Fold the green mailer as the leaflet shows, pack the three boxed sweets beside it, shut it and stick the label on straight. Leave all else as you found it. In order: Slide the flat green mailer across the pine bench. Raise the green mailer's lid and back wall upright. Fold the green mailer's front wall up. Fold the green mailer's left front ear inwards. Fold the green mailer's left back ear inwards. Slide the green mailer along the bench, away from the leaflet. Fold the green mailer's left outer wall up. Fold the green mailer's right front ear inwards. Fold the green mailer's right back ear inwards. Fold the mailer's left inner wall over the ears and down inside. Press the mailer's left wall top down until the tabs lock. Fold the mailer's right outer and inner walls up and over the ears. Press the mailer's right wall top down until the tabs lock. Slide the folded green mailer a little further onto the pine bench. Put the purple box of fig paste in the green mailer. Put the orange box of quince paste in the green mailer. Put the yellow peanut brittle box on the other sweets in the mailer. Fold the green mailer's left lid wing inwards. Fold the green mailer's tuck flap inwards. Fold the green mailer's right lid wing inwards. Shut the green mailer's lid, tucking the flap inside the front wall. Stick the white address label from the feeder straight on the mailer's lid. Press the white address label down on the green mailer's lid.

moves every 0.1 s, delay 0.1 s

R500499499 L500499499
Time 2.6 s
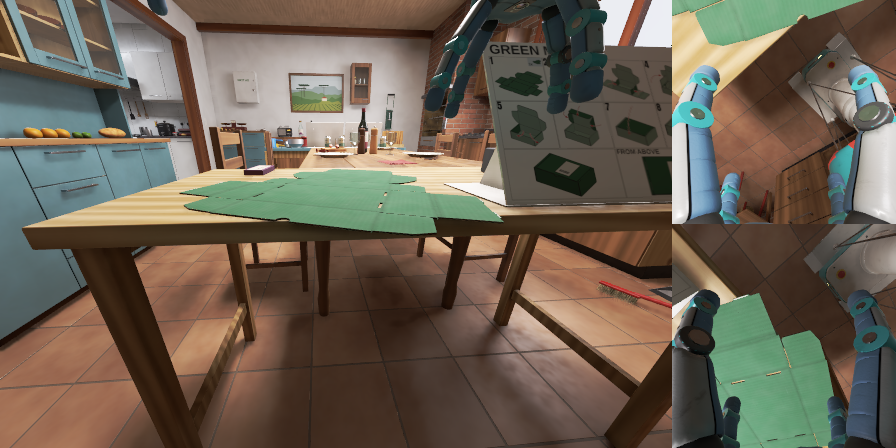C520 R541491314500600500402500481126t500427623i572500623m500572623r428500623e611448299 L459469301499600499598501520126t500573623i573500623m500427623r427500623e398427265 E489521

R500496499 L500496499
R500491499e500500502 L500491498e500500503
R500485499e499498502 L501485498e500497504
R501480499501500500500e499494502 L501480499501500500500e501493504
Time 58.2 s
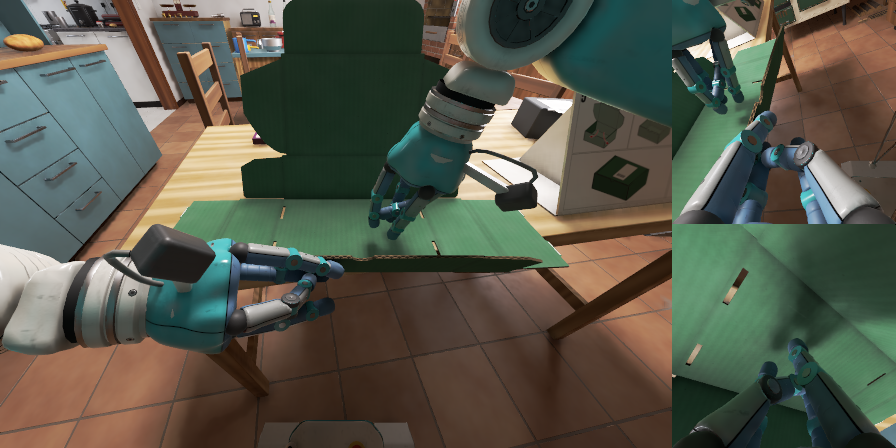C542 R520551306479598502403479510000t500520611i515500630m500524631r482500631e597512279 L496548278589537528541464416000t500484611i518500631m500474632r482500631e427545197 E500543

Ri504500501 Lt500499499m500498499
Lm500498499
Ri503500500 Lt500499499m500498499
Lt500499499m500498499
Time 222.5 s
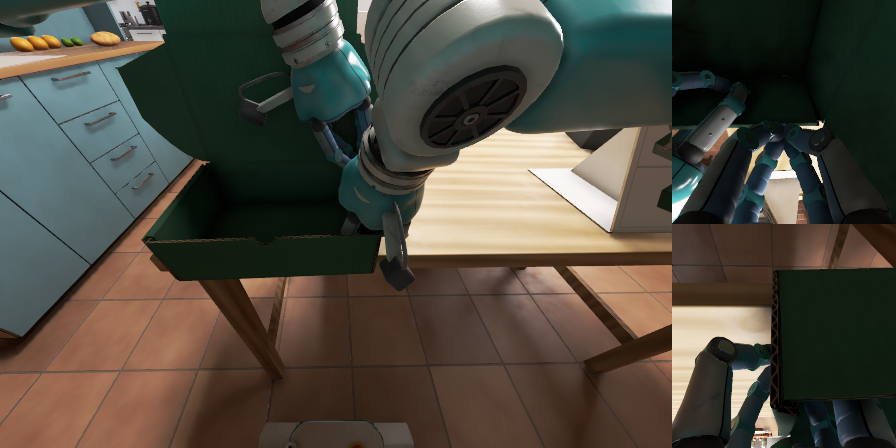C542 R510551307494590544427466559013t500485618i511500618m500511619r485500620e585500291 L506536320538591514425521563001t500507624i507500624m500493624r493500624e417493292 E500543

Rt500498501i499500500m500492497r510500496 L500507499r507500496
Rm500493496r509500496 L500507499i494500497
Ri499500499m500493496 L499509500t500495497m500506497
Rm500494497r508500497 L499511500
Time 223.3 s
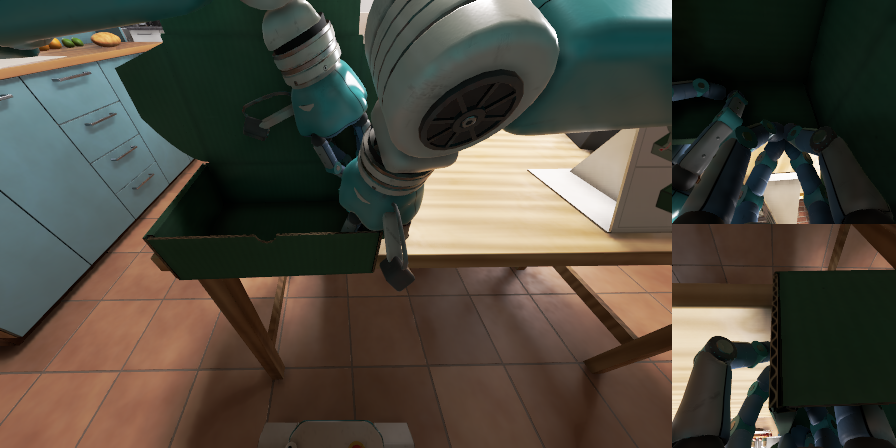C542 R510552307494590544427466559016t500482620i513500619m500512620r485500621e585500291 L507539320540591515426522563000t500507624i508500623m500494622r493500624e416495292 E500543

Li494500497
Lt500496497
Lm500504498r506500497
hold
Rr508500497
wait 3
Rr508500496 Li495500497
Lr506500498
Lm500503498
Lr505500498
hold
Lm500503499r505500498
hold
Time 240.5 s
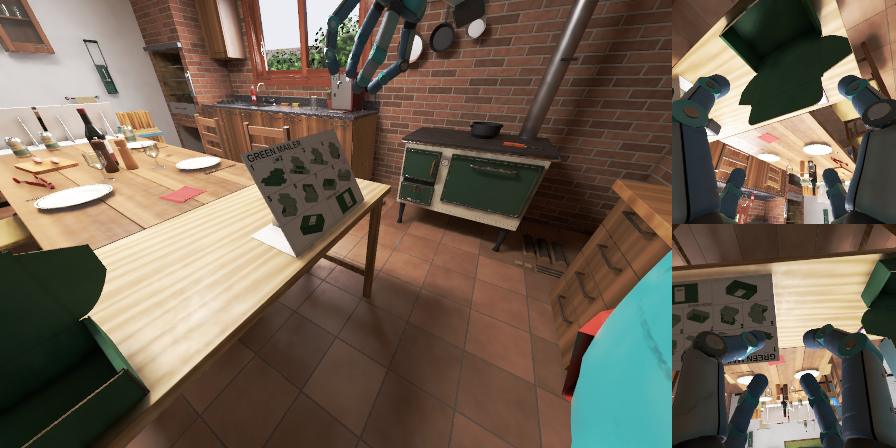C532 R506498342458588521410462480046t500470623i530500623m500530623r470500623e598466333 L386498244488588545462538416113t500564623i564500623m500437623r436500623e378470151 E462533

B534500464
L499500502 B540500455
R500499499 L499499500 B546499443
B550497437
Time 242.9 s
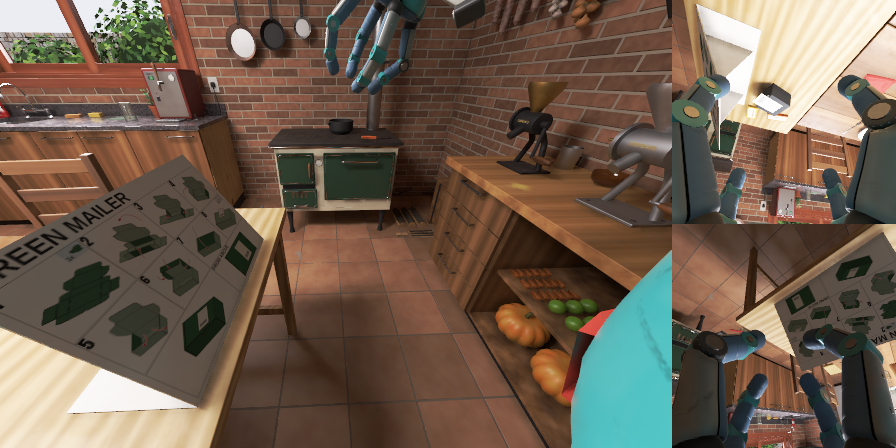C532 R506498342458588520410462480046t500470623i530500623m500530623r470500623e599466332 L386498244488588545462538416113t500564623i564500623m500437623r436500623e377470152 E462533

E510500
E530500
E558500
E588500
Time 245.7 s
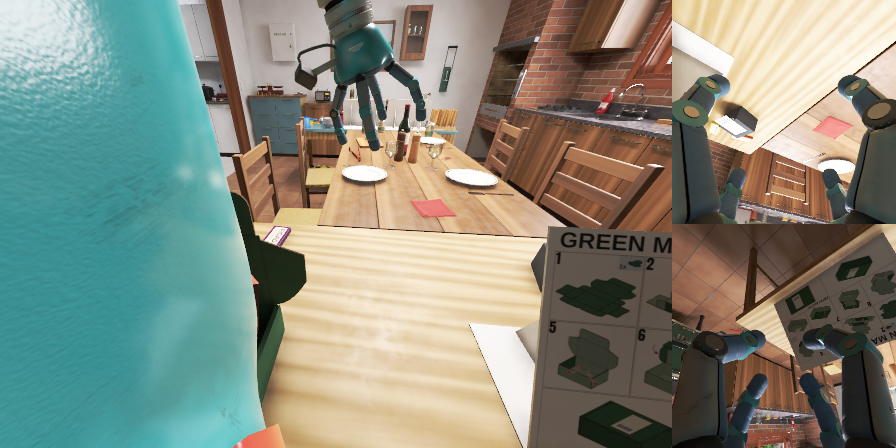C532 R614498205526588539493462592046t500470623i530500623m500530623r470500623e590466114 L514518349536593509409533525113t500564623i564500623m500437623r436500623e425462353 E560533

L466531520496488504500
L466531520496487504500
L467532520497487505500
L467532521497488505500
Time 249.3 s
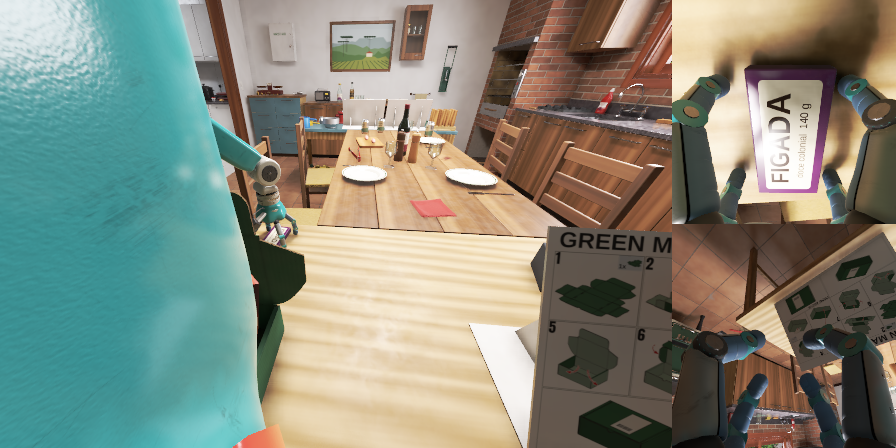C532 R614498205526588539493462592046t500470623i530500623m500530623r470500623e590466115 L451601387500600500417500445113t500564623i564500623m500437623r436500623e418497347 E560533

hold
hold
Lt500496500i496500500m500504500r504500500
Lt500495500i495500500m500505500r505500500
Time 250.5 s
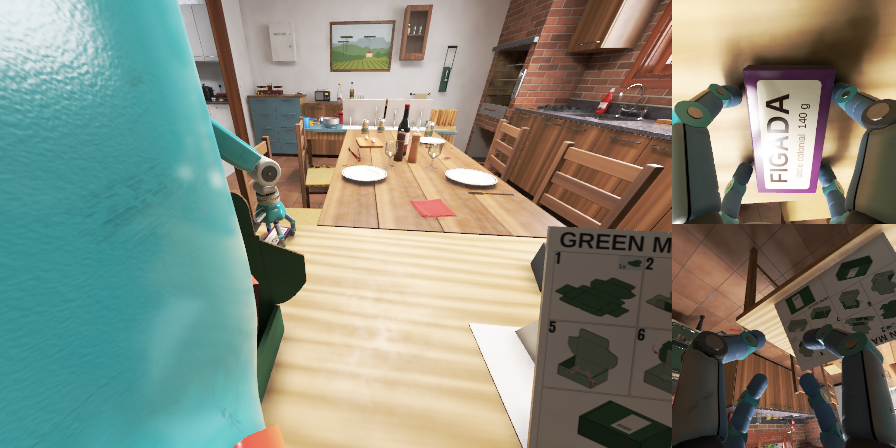C532 R614498205526588539493462592046t500470623i530500623m500530623r470500623e590466114 L451601387500600500417500445092t500555623i551500623m500449623r447500623e418496347 E560533

Lt500496500i495500500m500505500
Lt500496500i495500500m500505500
Lt500501500i495500500m500505500
Li495500500m500505500
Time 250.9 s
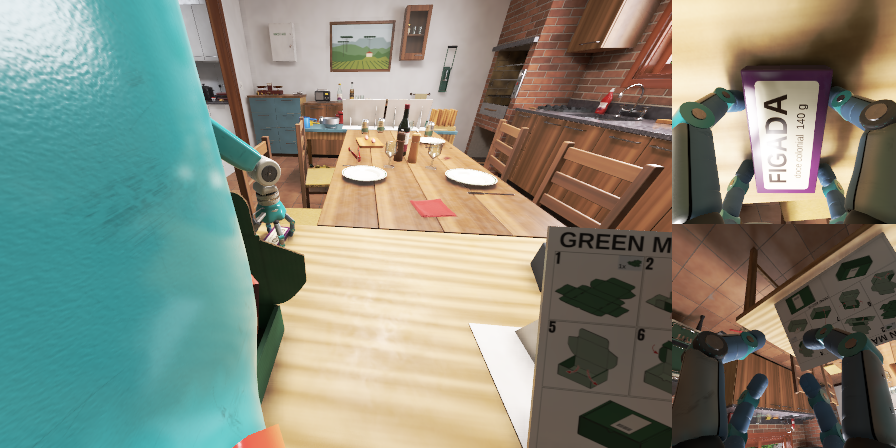C532 R614498205526588539493462592046t500470623i530500623m500530623r470500623e590466115 L451601387500600500417500445085t500552623i547500623m500453623r446500623e418496347 E560533

Lt500499500i498500500m500501500r502500500
Lt500489500i487500499m500513499r515500500
Lt500480499i475500495m500524495r527500497
Lt500476497i468500491m500532491r534500494
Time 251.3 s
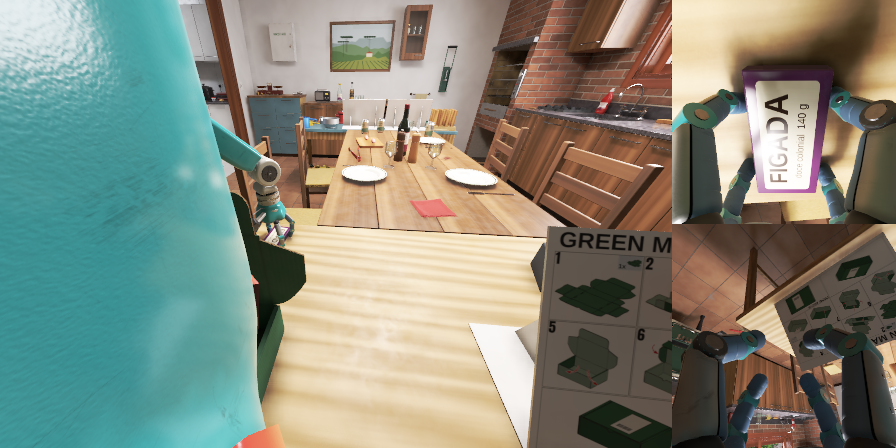C532 R614498205526588539493462592046t500470623i530500623m500530623r470500623e590466115 L451601387500600500417500445080t500550623i544500623m500457623r449500623e418496347 E560533

Li469500491
L500495499
L500490499
L499483500
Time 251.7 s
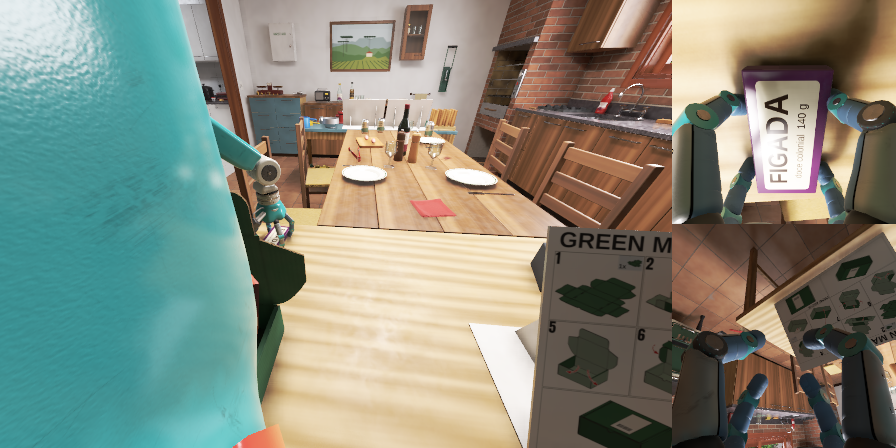C532 R614498205526588539493462592046t500470623i530500623m500530623r470500623e590466114 L451600386500600500417500445078t500549623i543500623m500458623r450500623e418496347 E560533

L500476500
L500469500e495471504
L501465498500500499500
L513464490501505498500
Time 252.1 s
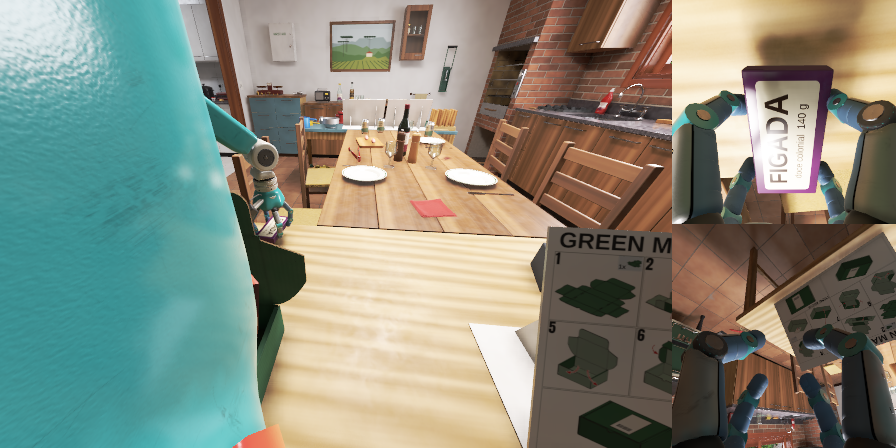C532 R614498205526588539493462592046t500470623i530500623m500530623r470500623e590466114 L451589387500600501417500445078t500549623i543500623m500458623r450500623e416487348 E560533

L526463482503510496500
L531463479504512495500
L531463478503513495500
L532463479503513495500
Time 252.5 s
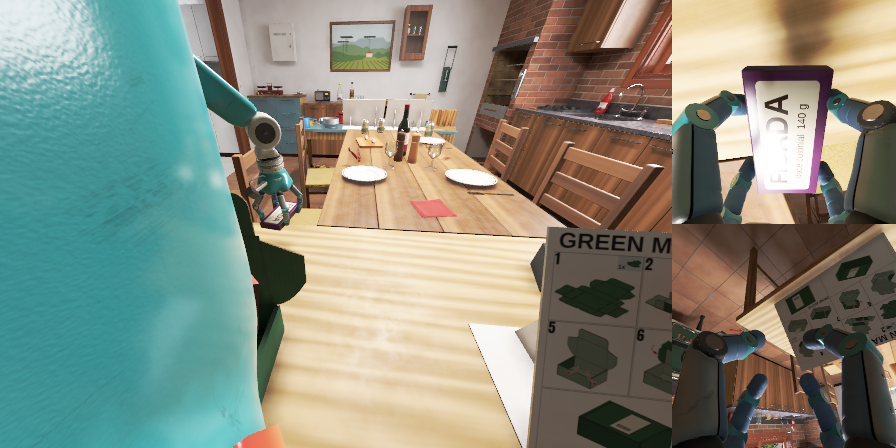C532 R614499205526588539493462592046t500470623i530500623m500530623r470500623e590466115 L464572378507600505409509460078t500549623i543500623m500458623r450500623e415468349 E560533

L532463479504513495500
L532462478504512495500
L532462478503512495500
L532463479503513495500
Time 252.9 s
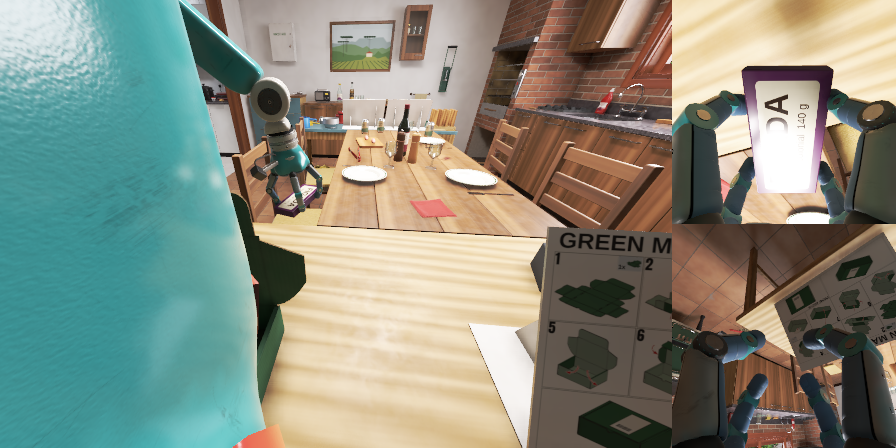C532 R614499205526588539493462592046t500470623i530500623m500530623r470500623e590466115 L479556369516598509404518479078t500549623i543500623m500458623r450500623e417457348 E560533

L531464479503513495500
L531463479504513495500
L532462479504512495500i470499491m501530491r532499494
L531463479503512495500i470499491m501530491r532499494
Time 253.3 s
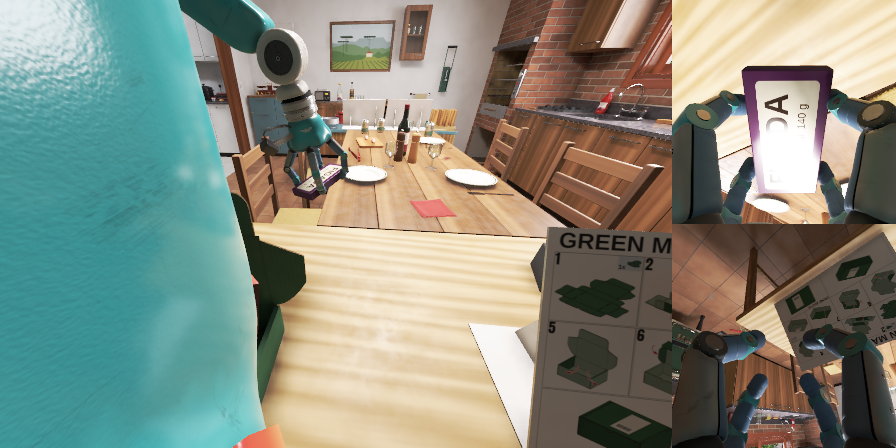C532 R614499205526588539493462592046t500470623i530500623m500530623r470500623e590466114 L492542361524597510403524497078t500549623i543500623m500458623r450500623e419451348 E560533

L531463479503513495500i470499491m501530491r532499494
L531463479504513496500i470499491m501530491r532498494
L532463479504513496500i470498491m502530491r532498494
L532464479503513495500i470498491m502530491r532498494
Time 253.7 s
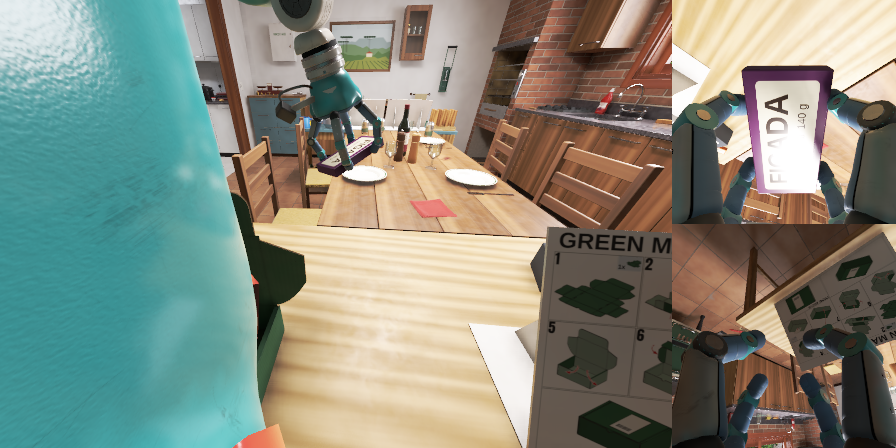C532 R614499205526588539493462592046t500470623i530500623m500530623r470500623e590466115 L507526352532594510406530517078t500549623i543500623m500458623r450500623e420452349 E560533

L532464479503512495500i470498491m502530491r532498494
L532463479504512495500i470498491m502530491r532498494
L532463479504513495500i470498491m502530491r532498494
L531463479503513495500i470498491m502530491r532498494
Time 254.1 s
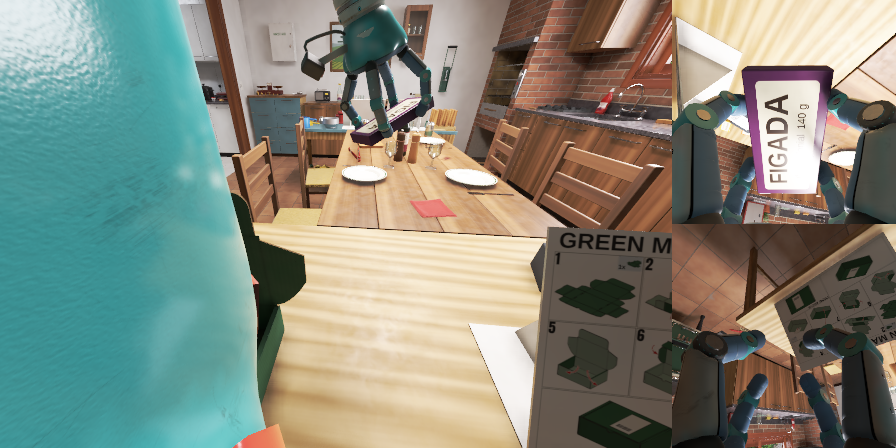C532 R614499205526588539493462592046t500470623i530500623m500530623r470500623e590466114 L524508342542591508415536539078t500549623i543500623m500458623r450500623e432467356 E560533

L529466480503512495500i470498491m502530491r532498494
L518478487502507497500i470498491m502530491r532498494
Li470498491m502530491r532498494
L499498499500500499500i470498491m502530491r532498494
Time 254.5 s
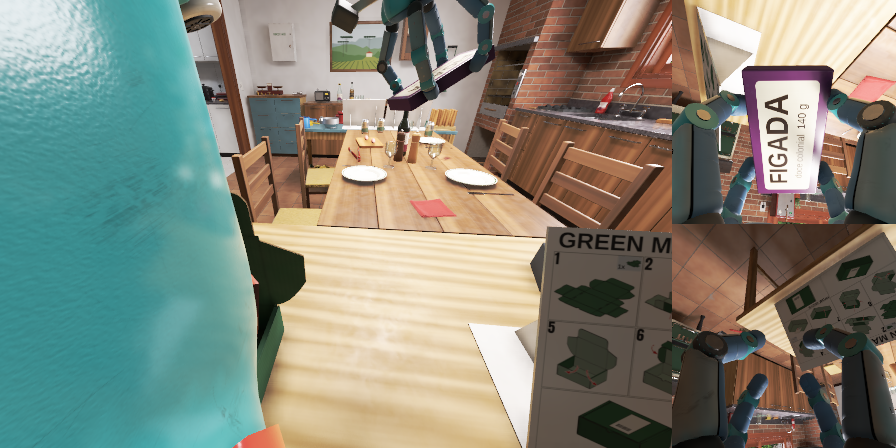C532 R614499205526588539493462592046t500470623i530500623m500530623r470500623e590466114 L532499337546589505422538549078t500549623i543500623m500458623r450500623e442470359 E560533

Li470498492m502530492r532498494
Li470498492m502530492r532498494
Li470498491m502530491r532498494 B500500506
Li470498491m502530491r532498494 B500500516
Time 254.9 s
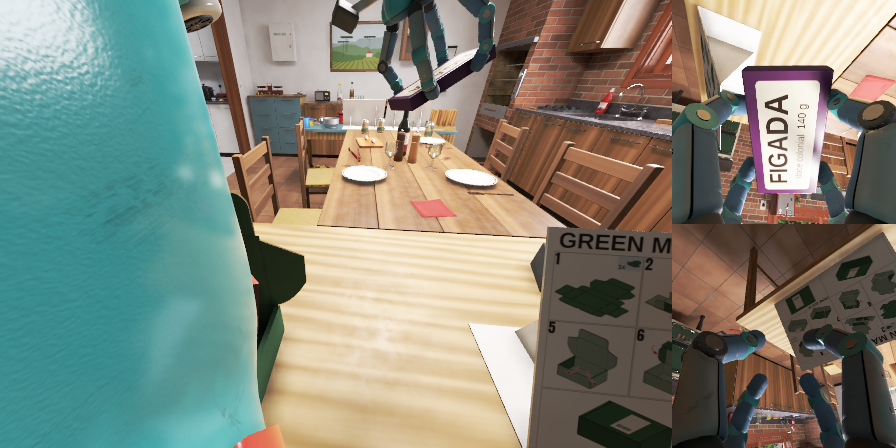C532 R614499205526588539493462592046t500470623i530500623m500530623r470500623e590466114 L532499337547588506422538549078t500549623i543500623m500458623r450500623e442470359 E560533

Li470498492m502530492r532498494 B500500528
R498498500 L497498500i470498492m502530492r532498494 B500501539
Li470498492m503530492r532497494 B500502548
Li470497492m503530492r532497494 B500503557
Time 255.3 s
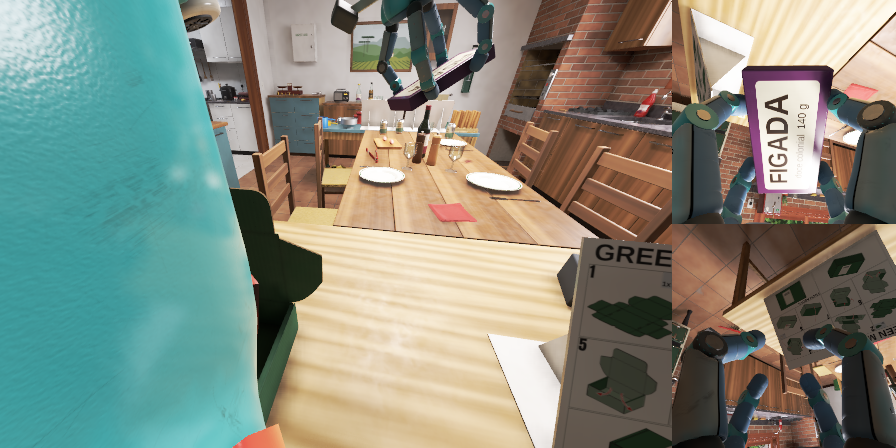C532 R614498206526588539493462592046t500470623i530500623m500530623r470500623e589466113 L532499337547588506422538549078t500549623i543500623m500458623r450500623e444470360 E560533

R500499501 Li470497492m503530492r532497494 B500504564
L499498500i470497492m503530492r532497494 B500506571
Li470497492m503530492r532497494 B500508574
R500499501 L499499500i470497492m503530492r532497494 B500510575
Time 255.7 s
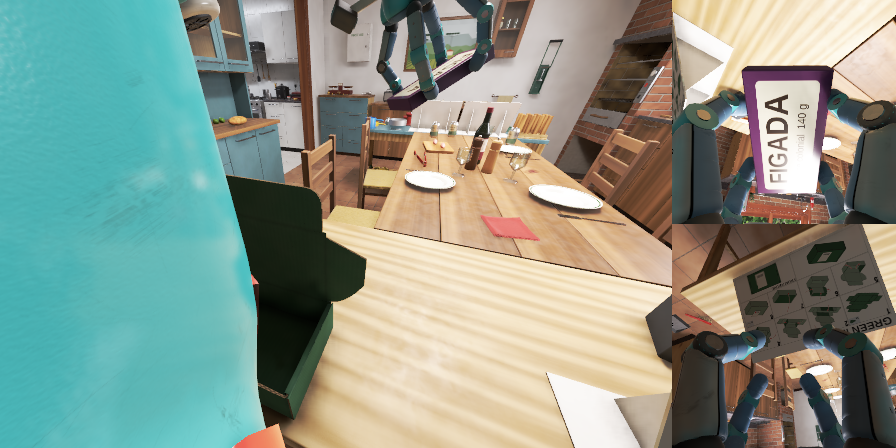C532 R614498206526588539493462592046t500470623i530500623m500530623r470500623e588466112 L532499337547588506422538549078t500549623i543500623m500458623r450500623e445470360 E560533

Li470497492m503530492r532497494 B500512576
Li470497492m503530492r532497494 B500514575
Li470497492m503530492r532497494 B500517569
L500498500i470497491m503530491r531497494 B499519564
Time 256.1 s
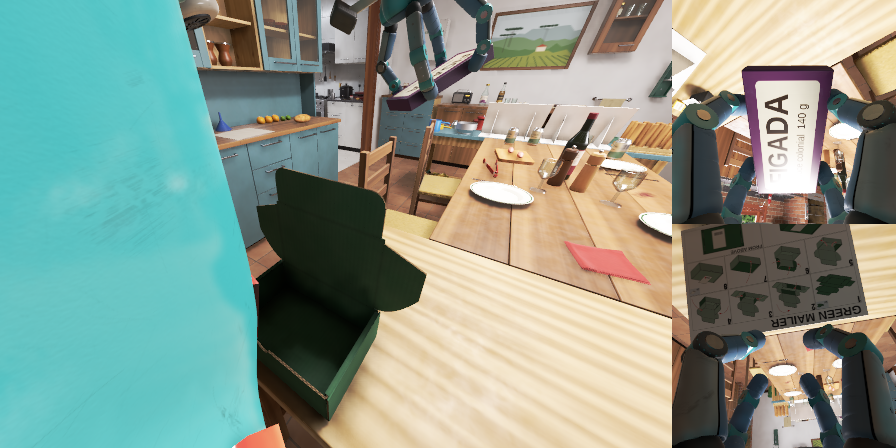C532 R614498206526588539493462592046t500470623i530500623m500530623r470500623e588466112 L532499337547588505422539549078t500549623i543500623m500458623r450500623e445470360 E560533

Li470497491m503530491r531497494 B499521558
Li470497491m503530491r531497494 B498523552
Li470497491m503530491r531497494 B498525544
Li470497491m503530491r531497494 B498527537
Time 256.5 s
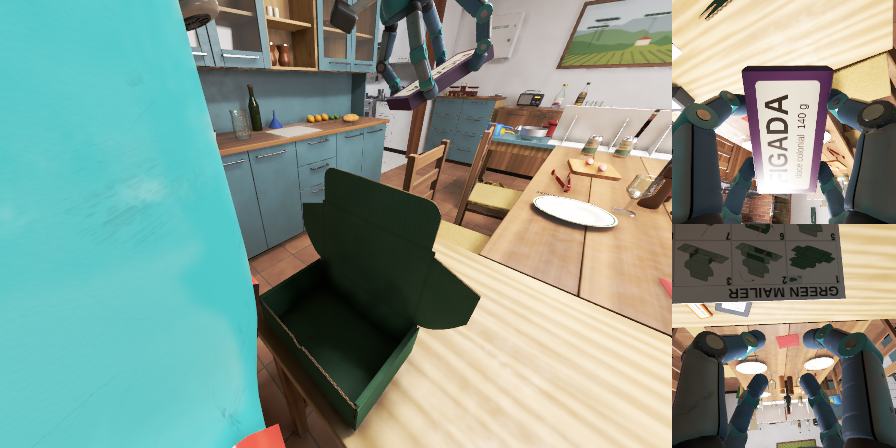C532 R614498206526588539493462592046t500470623i530500623m500530623r470500623e589466113 L532499337547588505422539549078t500549623i543500623m500458623r450500623e443470359 E560533

Li470497491m503530491r531497494 B497528526
R500499499 L501499500i470497491m503530491r531497494 B496530514
Li470497491m503530491r531497494
Li470497491m503530491r531497494
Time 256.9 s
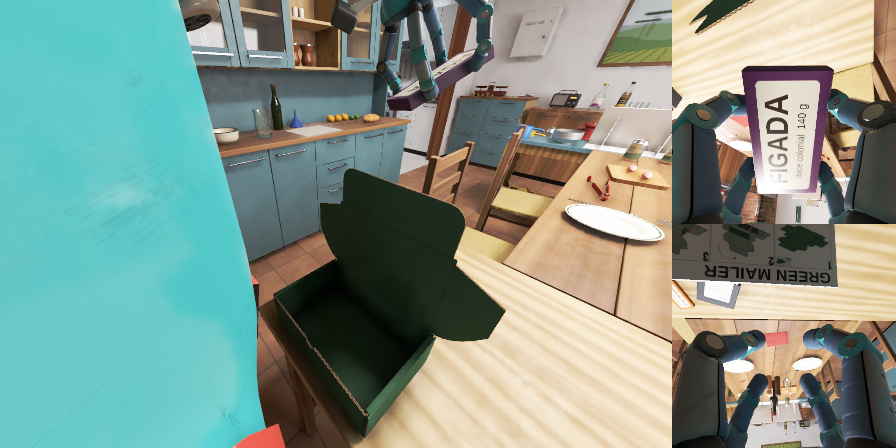C532 R614499206526588539493462592046t500470623i530500623m500530623r470500623e590466114 L532499337547588505422538549078t500549623i543500623m500458623r450500623e441470359 E560533

Li470497491m503530491r531497494
Li470497491m503530491r531497494
Li469497491m503530491r531497494
R499499499 L500498499i469497491m503530491r531497494
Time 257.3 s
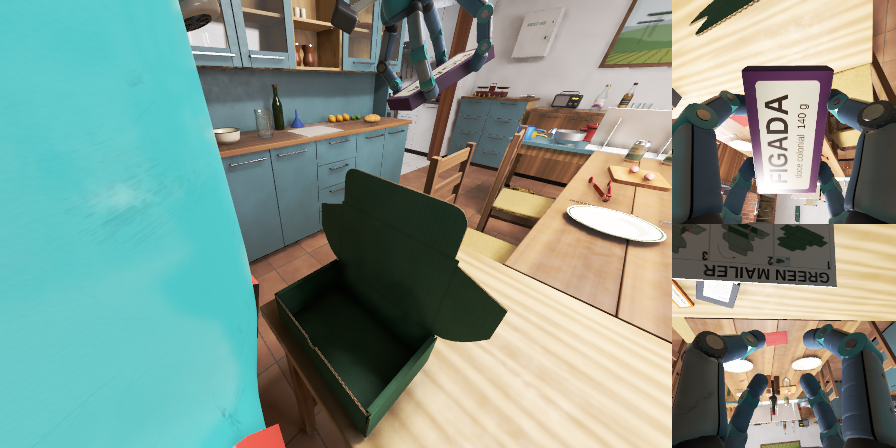C532 R613498206526588539493462592046t500470623i530500623m500530623r470500623e590466115 L532499337547588505422538549078t500549623i543500623m500458623r450500623e441470359 E560533

Li469497491m503530491r531497494
Li469497491m503530491r531497494
Li469497491m503530491r531497494
Li469497491m503530491r531497494
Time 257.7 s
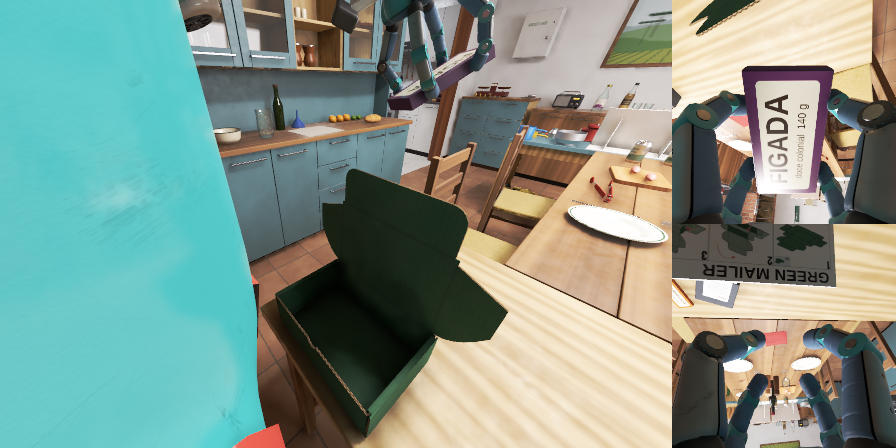C532 R613499206526588539493462592046t500470623i530500623m500530623r470500623e591466115 L532499337547588506422538549078t500549623i543500623m500458623r450500623e442470359 E560533

L494499499499500502500i469497491m504530491r531496494 B500500500
L476503497497502508500i469497491m504530491r531496494
L460508496495504513500i469497491m504530491r531496494
R497498500 L447511494493503515500i469497491m504530491r531496494
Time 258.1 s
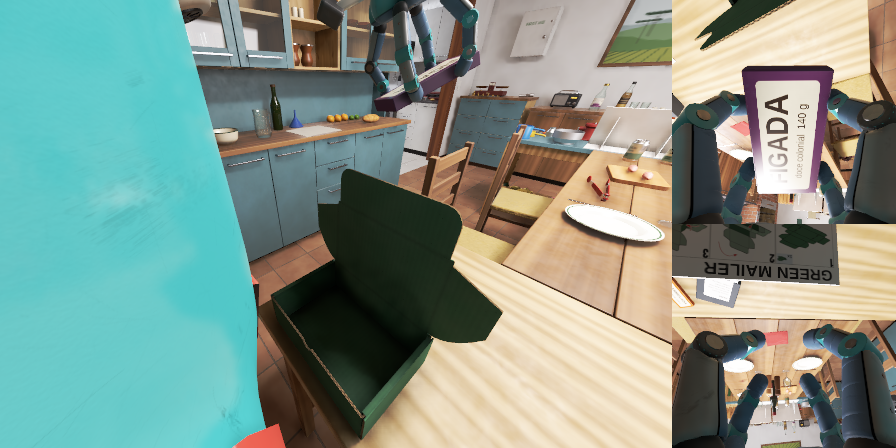C532 R613499206526589539493462592046t500470623i530500623m500530623r470500623e589466114 L525501336539592502420534549078t500549623i543500623m500458623r450500623e438468358 E560533

L445514494492501516500i469497491m504530491r531496494
L453519496491500516500i469497491m504530491r531496494
L460525497490498515500i469496491m504530491r531496494
R502500499 L463531496490494514500i469496491m504530491r530496494
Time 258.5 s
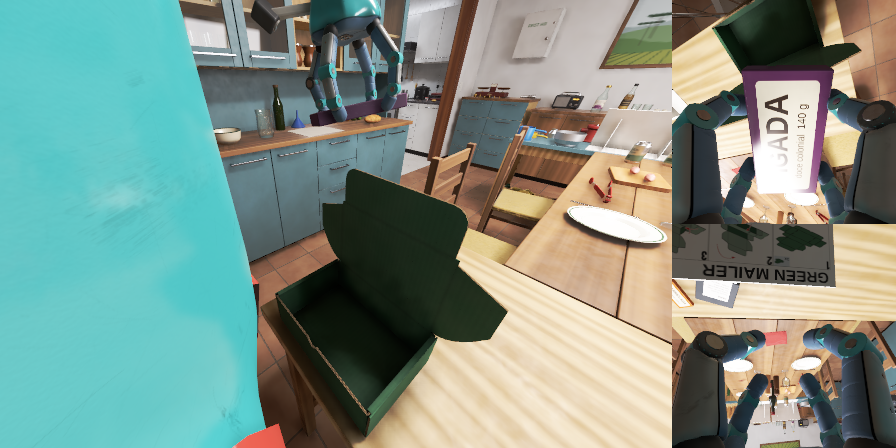C532 R613498206526588539493462592046t500470623i530500623m500530623r470500623e591466115 L503509334517598489414521547078t500549623i543500623m500458623r450500623e424455351 E560533

R499498499 L464535496491492512500i469496491m504530491r530496494
R498498499 L470540496492490510500i469496491m504530491r530496494
L479545496494488509500i469496491m504531491r530496494
L488548495497488507500i469496491m504531491r530496494
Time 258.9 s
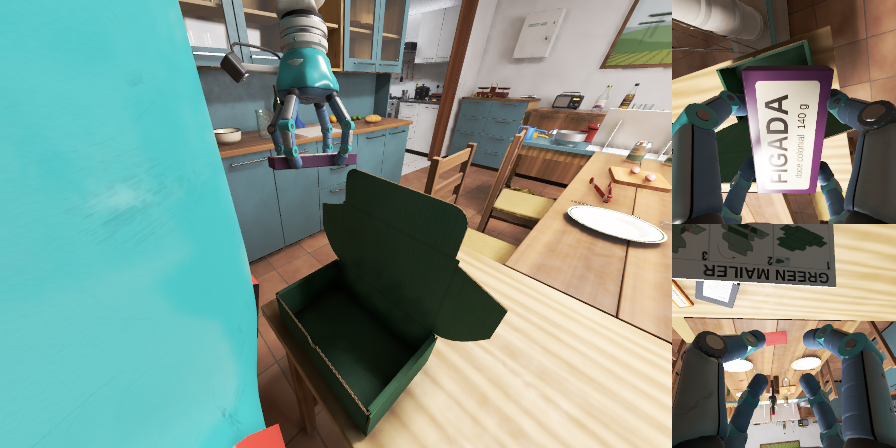C532 R613499206526588539493462592046t500470623i530500623m500530623r470500623e591466115 L488529331502597476405509530078t500549623i543500623m500458623r450500623e420449348 E560533

L494549492500489505500i469496491m504531491r530496494
L501549489503490504500t500479497i469496491m504531491r530496495
L507549488506491502500i469496491m504531491r530496495
L512547487509492501500i469496491m504531491r530496495
